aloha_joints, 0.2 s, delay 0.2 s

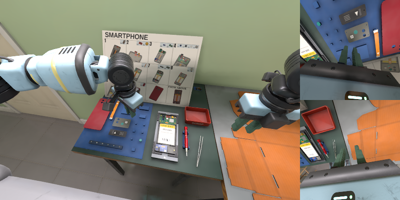R joints 149 55 -111 123 -78 82 66, 436 -242 118, 0 0 -100, -1 -100 0, 30. L joints 123 35 -94 108 88 -86 40, 487 132 46, 0 0 -100, 56 83 0, 15. Torso joints 308. Base. Head 9 49. Camera 222 12 442, 65 10 -75, 15 -99 0
[2.149, 0.610, -1.638, 1.891, 1.541, -1.501, 0.692, 0.14, 2.599, 0.954, -1.938, 2.151, -1.362, 1.432, 1.151, 0.27, 0.308, 0.000, 0.000, 0.000, 0.152, 0.849]

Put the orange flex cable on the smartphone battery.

[2.144, 0.765, -1.632, 1.840, 1.543, -1.502, 0.967, 0.14, 2.597, 0.954, -1.939, 2.151, -1.363, 1.431, 1.150, 0.27, 0.308, 0.000, 0.000, 0.000, 0.153, 0.848]
